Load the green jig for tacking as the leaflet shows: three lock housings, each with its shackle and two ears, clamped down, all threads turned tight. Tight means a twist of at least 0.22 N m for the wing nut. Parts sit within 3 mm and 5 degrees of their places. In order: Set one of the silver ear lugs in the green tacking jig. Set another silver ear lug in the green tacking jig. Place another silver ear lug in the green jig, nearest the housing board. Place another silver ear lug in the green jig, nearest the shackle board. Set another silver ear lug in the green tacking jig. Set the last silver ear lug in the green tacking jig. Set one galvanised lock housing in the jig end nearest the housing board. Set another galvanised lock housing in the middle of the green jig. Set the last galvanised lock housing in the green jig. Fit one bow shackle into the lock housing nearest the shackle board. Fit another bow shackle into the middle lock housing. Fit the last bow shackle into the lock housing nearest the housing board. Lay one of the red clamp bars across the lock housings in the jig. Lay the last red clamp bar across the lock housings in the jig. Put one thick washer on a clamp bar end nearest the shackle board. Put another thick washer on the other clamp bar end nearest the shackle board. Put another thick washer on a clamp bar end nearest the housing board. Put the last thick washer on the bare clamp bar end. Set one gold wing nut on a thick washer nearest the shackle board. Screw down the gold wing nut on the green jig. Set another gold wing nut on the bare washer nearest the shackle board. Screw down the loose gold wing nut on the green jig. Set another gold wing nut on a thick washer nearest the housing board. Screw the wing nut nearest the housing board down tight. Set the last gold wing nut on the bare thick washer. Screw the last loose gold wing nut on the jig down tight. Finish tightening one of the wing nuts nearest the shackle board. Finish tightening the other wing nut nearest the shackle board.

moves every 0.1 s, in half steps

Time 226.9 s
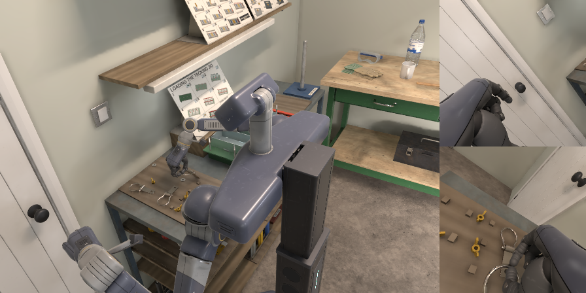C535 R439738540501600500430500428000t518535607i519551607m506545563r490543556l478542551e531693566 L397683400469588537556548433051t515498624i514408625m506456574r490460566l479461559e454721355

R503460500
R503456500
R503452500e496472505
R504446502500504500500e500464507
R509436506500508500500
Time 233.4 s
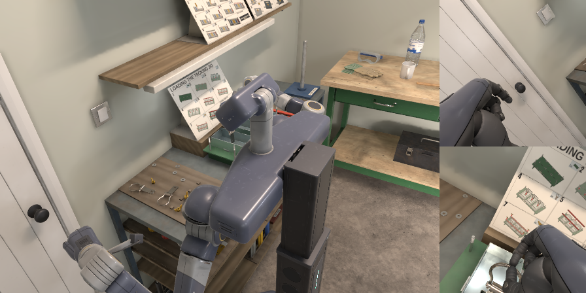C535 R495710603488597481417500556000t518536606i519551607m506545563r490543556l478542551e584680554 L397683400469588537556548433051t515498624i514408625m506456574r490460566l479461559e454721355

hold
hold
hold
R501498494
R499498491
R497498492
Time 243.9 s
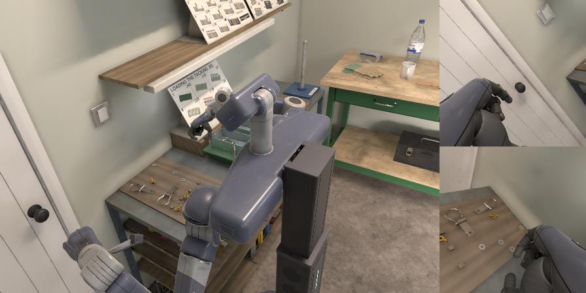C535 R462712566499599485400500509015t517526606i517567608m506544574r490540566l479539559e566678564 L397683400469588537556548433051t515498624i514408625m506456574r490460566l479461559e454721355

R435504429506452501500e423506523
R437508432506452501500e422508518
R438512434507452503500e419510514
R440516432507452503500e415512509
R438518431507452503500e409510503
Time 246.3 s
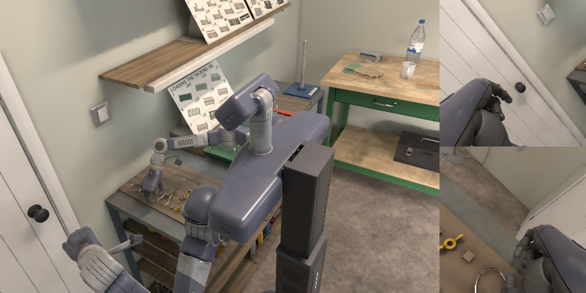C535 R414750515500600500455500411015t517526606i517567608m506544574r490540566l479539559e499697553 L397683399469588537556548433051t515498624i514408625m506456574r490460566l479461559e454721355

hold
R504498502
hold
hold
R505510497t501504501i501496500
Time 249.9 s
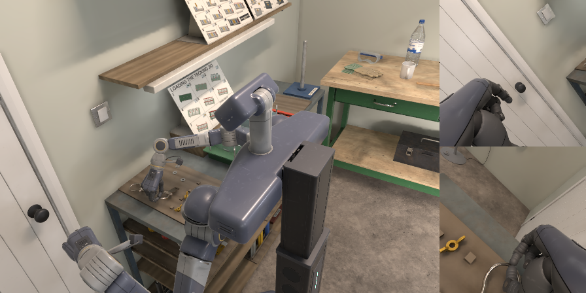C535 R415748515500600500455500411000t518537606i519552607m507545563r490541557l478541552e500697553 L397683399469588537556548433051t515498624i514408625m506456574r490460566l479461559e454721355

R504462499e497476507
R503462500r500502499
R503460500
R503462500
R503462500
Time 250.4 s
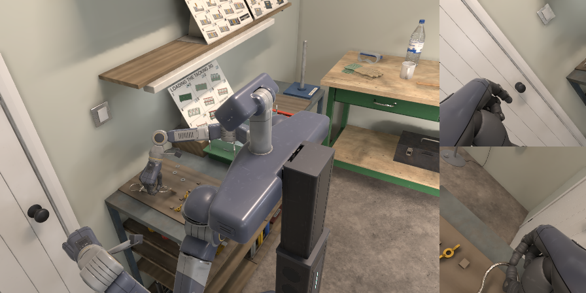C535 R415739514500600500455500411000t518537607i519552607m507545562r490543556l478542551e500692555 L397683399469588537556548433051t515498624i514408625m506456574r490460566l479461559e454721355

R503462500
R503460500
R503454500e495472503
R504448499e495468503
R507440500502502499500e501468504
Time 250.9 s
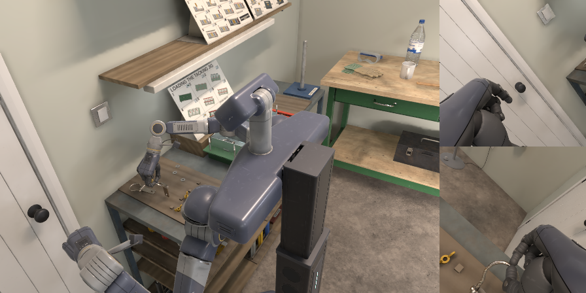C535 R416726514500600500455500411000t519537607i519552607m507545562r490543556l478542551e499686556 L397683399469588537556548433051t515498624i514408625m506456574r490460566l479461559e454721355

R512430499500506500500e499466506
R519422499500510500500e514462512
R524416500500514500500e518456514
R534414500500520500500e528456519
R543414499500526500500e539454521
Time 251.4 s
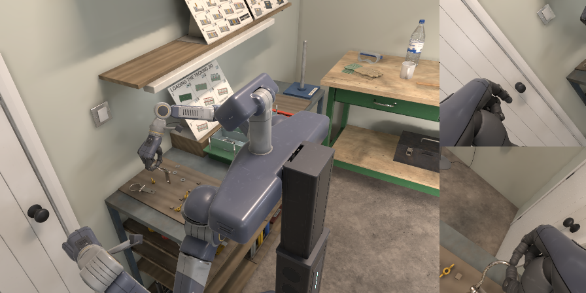C535 R420707514500600500445500416000t519537607i519552607m507545562r490543556l478542551e504675559 L397683399469588537556548433051t515498624i514408625m506456574r490460566l479461559e454721355

R554422501500532500500e555456525
R561432503499534498500e561458523
R566442507499534498500e567462521
R569450507500536500500e572462518
R571462511500536500500e576466514
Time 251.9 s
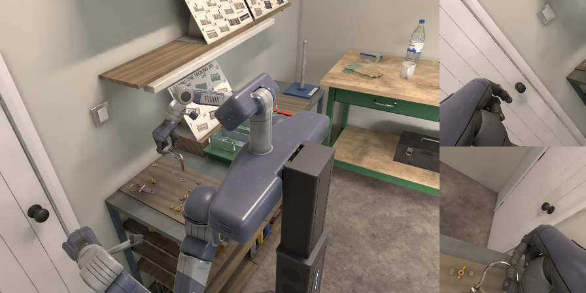C535 R438688516499600501420500440000t519537606i519552607m507545562r490543556l478542551e521663566 L397683399469588537556548433051t515498624i514408625m506456574r490460566l479461559e454721355

R571472513499536498500e573486512
R570476516499536498500e559510510
R568480520499536498500e553524509
R566486524499536498500e558514505
R566488527502536499500e558510503
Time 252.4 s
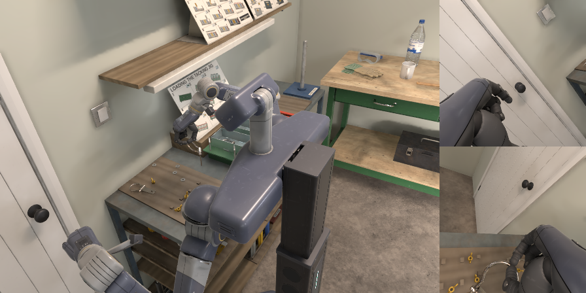C535 R456683521499600500404500471000t519537607i519552607m507545562r490543556l478542551e539665568 L397683400470588537556548433051t515498624i514408625m506456574r490460566l479461559e454721355

R567490528502536499500e566506500
R565494532499536498500e571500493
R561494538499536498500e573496489
R561496540500536500500e573500485
R560498546502536499500e570502482
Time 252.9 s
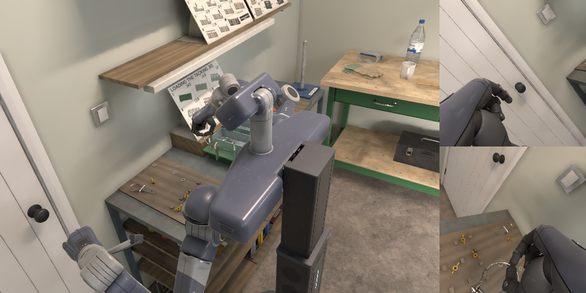C535 R473682531499600500400499505000t519537607i519552607m507545562r490543556l478542551e559665566 L397683400469588537556548433051t515498624i514408625m506456574r490460566l479461559e454721355

R559498551500536497500e571504479
R556498558499536498500e569508476
R555498564500536500500e562512473
R553498571500536500500t500515490e556512472
R552498576502534499500e554512472
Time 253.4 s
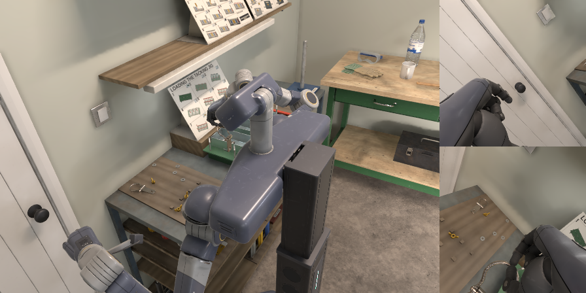C535 R488682549499600500408499538000t518537606i519552607m507545562r490543556l478542551e577669559 L397683400469588537556548433051t515498624i514408625m506456574r490460566l479461559e454721355

R551500582502530499500e538524478
R549500586500526500500
R544500589500520500500
R542500590500514497500
R539502590502508499500e516516488
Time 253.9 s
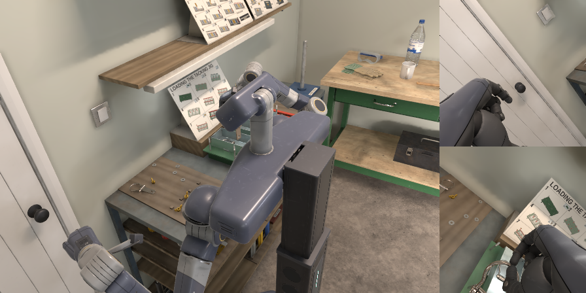C535 R500682573500600500417500555000t518537606i519552607m507545562r490543556l478542551e585675554 L397683400469588537556548433051t515498624i514408625m506456574r490460566l479461559e454721355

R536502592502504499500e510512493
R534504593e502512499
R532504593e493508505
R529508592e490506507
R528508591e485504510
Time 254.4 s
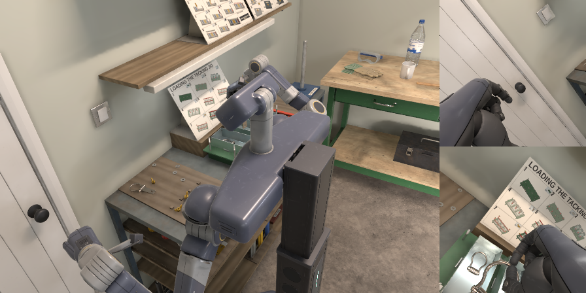C535 R508685599500600500417500556000t518537606i519552607m507545562r490543556l478542551e585678554 L397683400469588537556548433051t515498624i514408625m506456574r490460566l479461559e454721355

R526512592e484500512
R525514590501502502500e480498514
R521518585e476496517
R518522578e476500515
R514526564502500499500
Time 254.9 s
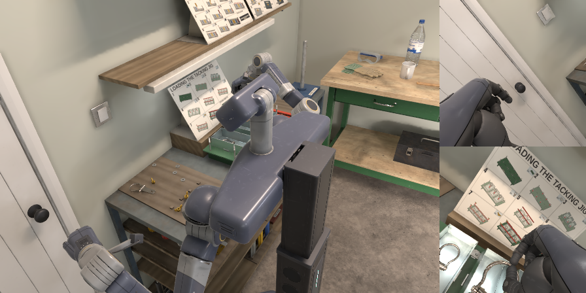C535 R513690623500600500418500557000t518537606i519552607m507545562r490543556l478542551e579678558 L397683400469588537556548433051t515498624i514408625m506456574r490460566l479461559e453721355

R512526551
R508524536
R506520523
R503514510
R502510503
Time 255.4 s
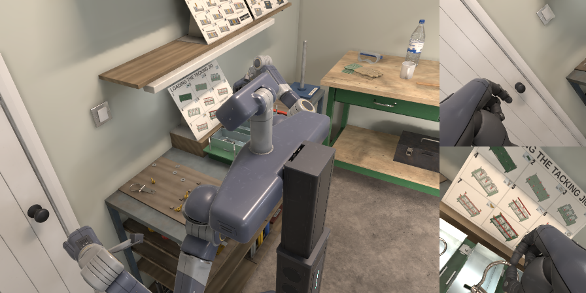C535 R515696630500600500418500557000t518537606i519552607m507545562r490543556l478542551e575680560 L397683400469588537556548433051t515498624i514408625m506456574r490460566l479461559e454721355

hold
hold
R500496497
hold
Rt500516489i503487492
hold
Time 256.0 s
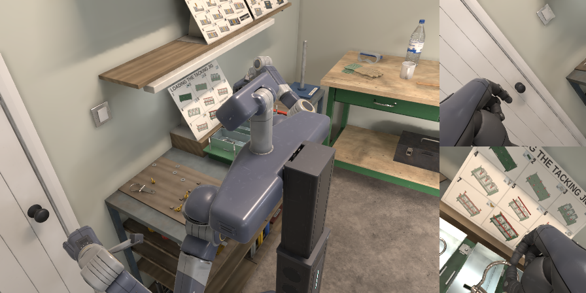C535 R515697631500600500418500557000t518537606i519552608m507545562r490543556l478542551e575680560 L397683400469588537556548433051t515498624i514408625m506456574r490460566l479461559e454721355

R499498496
hold
R499498496
hold
hold
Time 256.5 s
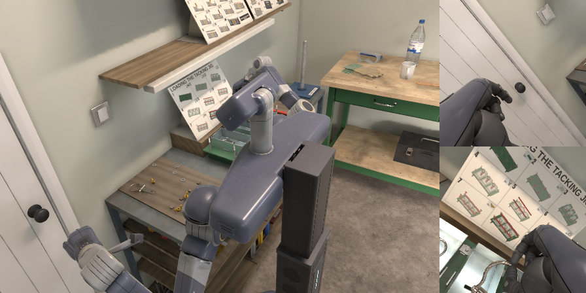C535 R514697630500600500418500557000t518537607i519552608m507545562r490543556l478542551e575681560 L397683400469588537556548433051t515498624i514408625m506456574r490460566l479461559e454721355

hold
R499500498500498500500
R497504500498496501500
R494510502498492501500
R493514505498488501500
R489518505498486501500
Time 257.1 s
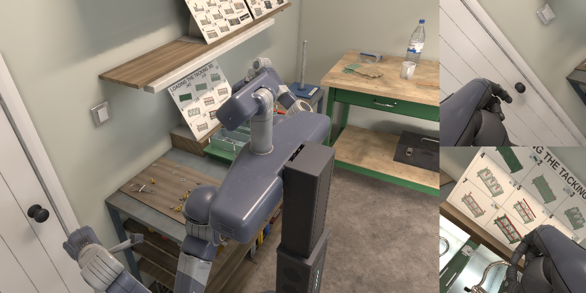C535 R513700631499600499414500551000t518537607i519552608m507545562r490543556l478542551e573681561 L397683400469588537556548433051t515498624i514408625m506456574r490460566l479461559e454721355

R487522506497484502500
R487526506498482504500
R489530505500484503500
R492532503498488501500
R494532502498492501500e489506505
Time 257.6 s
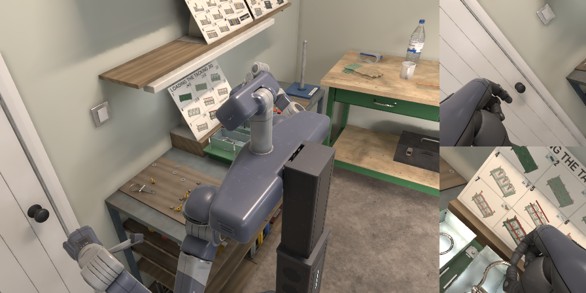C535 R509708633497600497408499538000t518537607i519552608m507545562r490543556l478542551e567684563 L397683400469588537556548433051t515498624i514408625m506456574r490460566l479461559e454721355

R497528500500496500500
R499522498500498500500
R502516499
R502510499
R502504499
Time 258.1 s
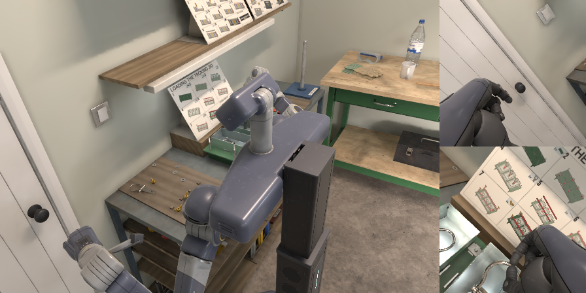C535 R509714634497600496407499537000t518537607i519552608m507545562r490543556l478542551e567687563 L397683400469588537556548433051t515498624i514408625m506456574r490460566l479461559e454721355

R500500497
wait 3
R502498499
hold
R502498499
hold
hold
R502496499
hold
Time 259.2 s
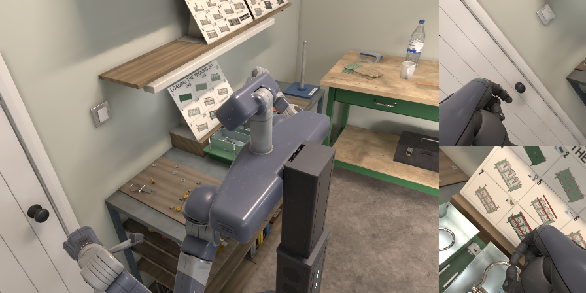C535 R509714634497600497407499537000t518537607i519552608m507545562r490543556l478542551e567687563 L397683400469588537556548433051t515498624i514408625m506456574r490460566l479461559e454721355

hold
hold
R502502496
R502508496
R502510499
R502508499
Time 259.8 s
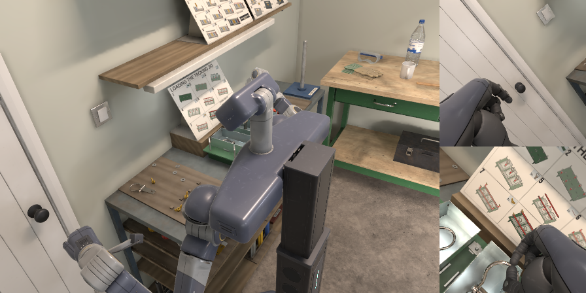C535 R509716634497600496407499537000t518537607i519552608m507545562r490543556l478542551e567688562 L397683400469588537556548433051t515498624i514408625m506456574r490460566l479461559e454721355

R500506497
R500506497
hold
hold
hold
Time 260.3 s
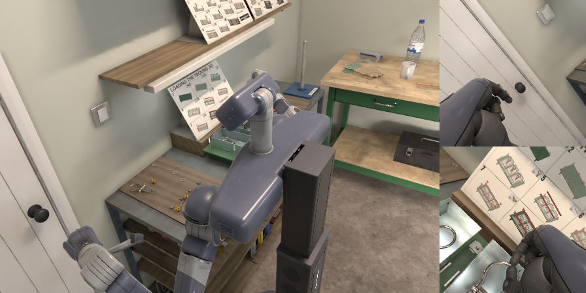C535 R509717634497600496407499537000t518537607i519552608m507545562r490543556l478542551e567689562 L397683400469588537556548433051t515498624i514408625m506456574r490460566l479461559e454721355

R500514497
R502530499
R503540498
R503540498
R500540497
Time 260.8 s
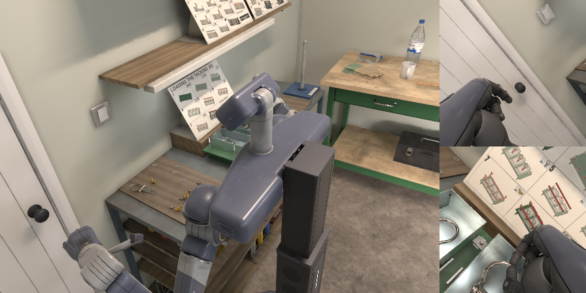C535 R509725634497600496407499537000t518537607i519552608m507545562r490543556l478542551e567694561 L397683400469588537556548433051t515498624i514408625m506456574r490460566l479461559e454721355

R500534497t499516488e502512496
R500518497
hold
hold
hold
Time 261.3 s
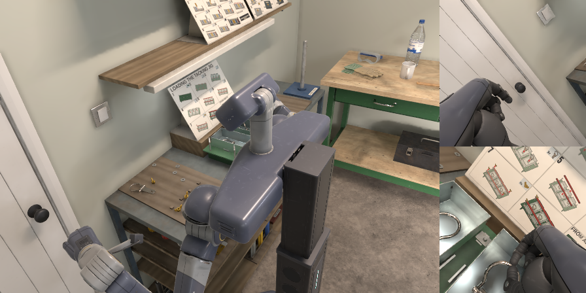C535 R509730634497600496407499537000t517537606i519552608m507545562r490543556l478542551e567695560 L397683400469588537556548433051t515498624i514408625m506456574r490460566l479461559e454721355

R502500499
R504500499
R504500499
hold
hold
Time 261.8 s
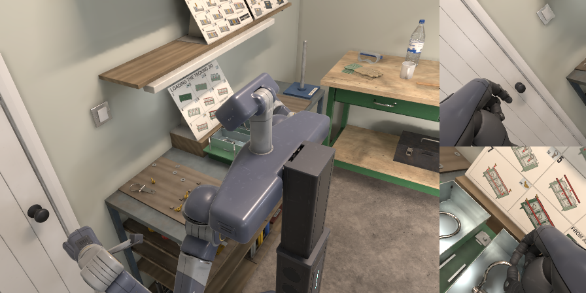C535 R509731634497600496407499537000t517537606i519552608m507545562r490543556l478542551e567695561 L397683400469588537556548433051t515498624i514408625m506456574r490460566l479461559e454721355

R502500499t500508495i502493496
Rt500500499i500499500
Rt500498500i499501500
Rt500497500i497503500
Rt500496500i499504500
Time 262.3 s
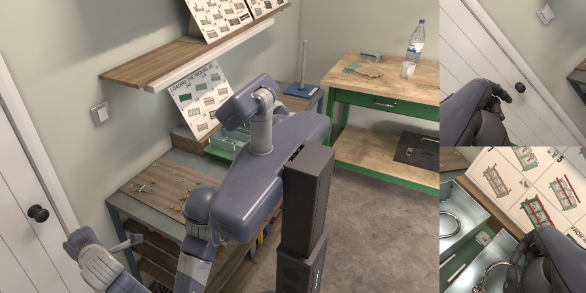C535 R509731634497600496407499537000t517536606i519554608m507545562r490543556l478542551e567695560 L397683400469588537556548433051t515498624i514408625m506456574r490460566l479461559e454721355

Rt500493500i499510500m500499503r500499502l500499501
Rt499486500i498519499m500499506r500496503l500500503
Rt498484501i497521499m500500507r500499505l500499503
Rt498489501i498513500m500500506r500499504l501498506
Rt499495500i499505500m499500505r500501505
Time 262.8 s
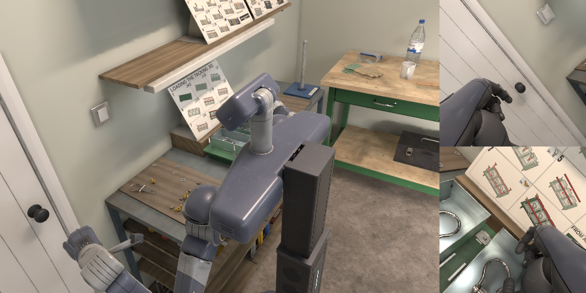C535 R510731634497600496407499537025t516520607i516575607m507544569r490541560l478541554e567695560 L397683400469588537556548433051t515498624i514408625m506456574r490460566l479461559e454721355

Rt501499500m499499504r500499505l500500503
Rl500500502
R500494497m500500502r500500502
R500484497r500500501
R499472496
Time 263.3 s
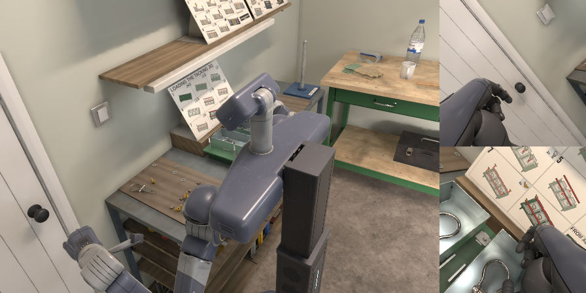C535 R509730634497600496407499537028t516517607i516577608m506544574r490540566l478539559e567695561 L397683400469588537556548433051t515498624i514408625m506456574r490460566l479461559e454721355

R497462492
R485460479
R470468458500498500500
R452478439e514508492
R439484428500496497500e510508493
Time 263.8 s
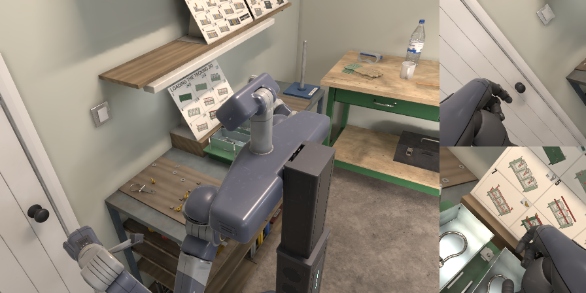C535 R504722628497600497407499536028t516517607i516577608m506544574r490540566l478539559e570694560 L397683400469588537556548433051t515498624i514408625m506456574r490460566l479461559e454721355

R434490422499496496500e502510496
R430496419498494497500e493510500
R427498422499494498500e485510503
R427502425499494496500e479504508
R428506426499494496500e473504510
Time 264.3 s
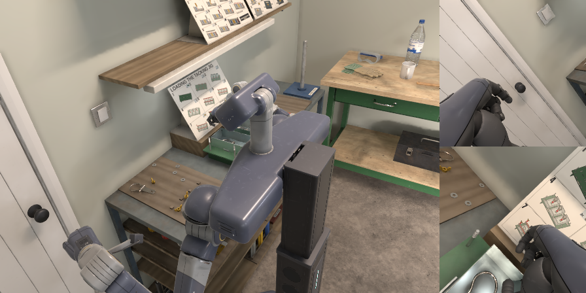C535 R486720607501600497405502532028t516517607i516577608m506544574r490540566l478539559e568696560 L397683400469588537556548433051t515498624i514408625m506456574r490460566l479461559e454721355

R426506427499492496500e465502513
R425508429499492496500e459498515
R425512429499492496500e454496515
R424512431499492496500e447496516
R422514432499490496500e440492516
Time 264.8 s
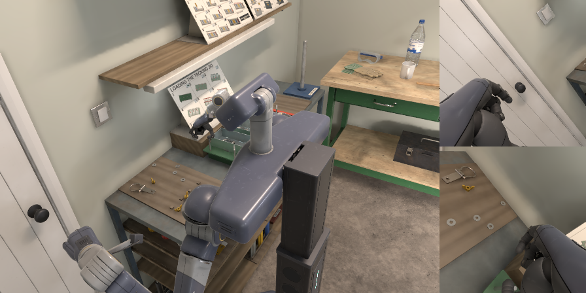C535 R463723586507600496403507525028t516517607i516577608m506544574r490540566l478539559e556696564 L397683400469588537556548433051t515498624i514408625m506456574r490460566l479461559e454721355

R422516435499492496500
R422520435499492496500
R420522436499492496500
R420522439501492494500
R418522440502492496500e417490498
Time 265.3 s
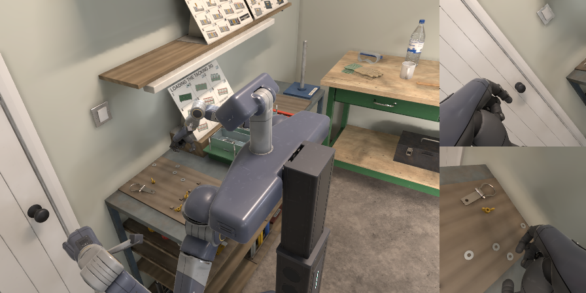C535 R441729568512599497402513517028t516517607i516577608m506544574r490540566l478539559e536695566 L397683400469588537556548433051t515498624i514408625m506456574r490460566l479461559e454721355

R418524443500492497500e418490492
R417528446500494497500e415496484
R417528449500494497500e412500477
R416530452500494497500e413496471
R415530453500494497500
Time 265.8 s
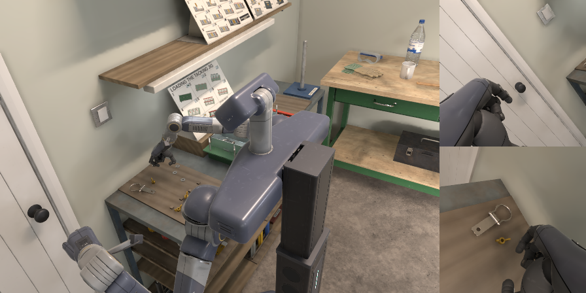C535 R420736555516599498402516511028t516517607i516577608m506544574r490540566l478539559e512693561 L397683399469588537556548433051t515498624i514408625m506456574r490460566l479461559e454721355

R419530455
R425530460501498502500
R440526471501498502500
R457520481
R475510489
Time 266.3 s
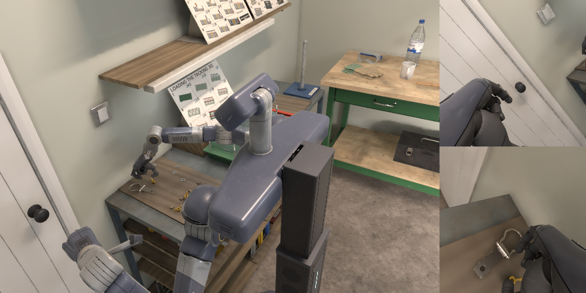C535 R399744544518598499402518508028t516517607i516577608m506544574r490540566l478539559e494693550 L397683399469588537556548433051t515498624i514408625m506456574r490460566l479461559e454721355

R492504496
hold
R504498502
R503498500
Rt499493507i499508510
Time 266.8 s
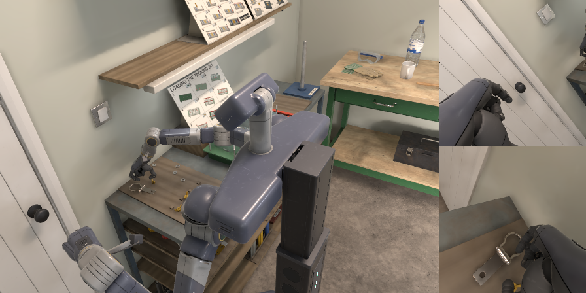C535 R398745544517598499402517508028t516517607i516577608m506544574r490540566l478539559e493693549 L397683399469588537556548433051t515498624i514408625m506456574r490460566l479461559e454721355

Rt499489514i499512517
Rt499487516
Rt500492510
Rt502496504i500502502
Rt501498501
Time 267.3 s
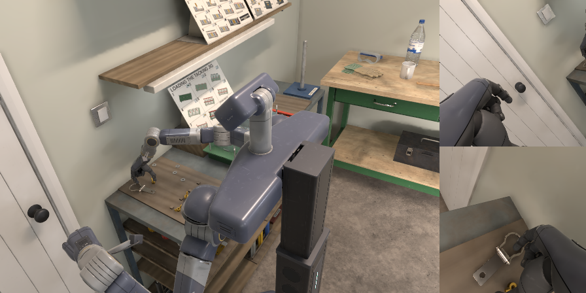C535 R398745544517598499402517508049t516503624i515590625m506544574r490540566l478539559e493693549 L397683399469588537556548433051t515498624i514408625m506456574r490460566l479461559e454721355

Ri500502501
Rt498499500
hold
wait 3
R504498502
hold
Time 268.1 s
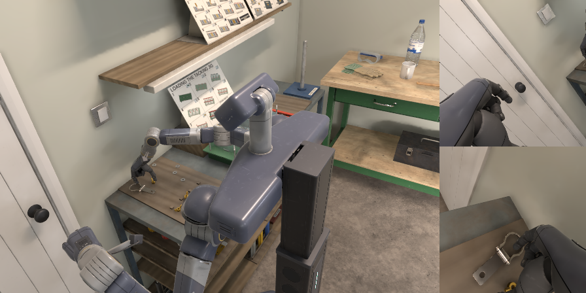C535 R398745544517598499402517508051t515502625i515592626m506544574r490540566l478539559e493693549 L397683399469588537556548433051t515498624i514408625m506456574r490460566l479461559e454721355

hold
R503498500
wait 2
R501510502
R501520502
R503528500
R504532499e498508497
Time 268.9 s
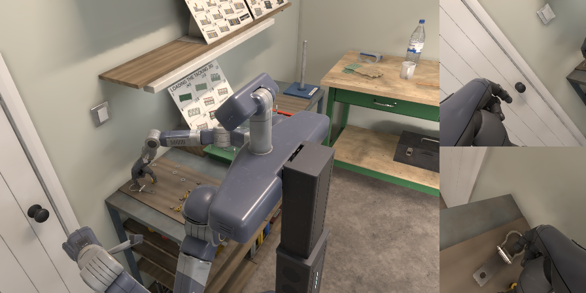C535 R397748544517598499402517508051t515502625i515592626m506544574r490540566l478539559e493695548 L397683399469588537556548433051t515498624i514408625m506456574r490460566l479461559e454721355

R503526498
R503516500
hold
hold
hold
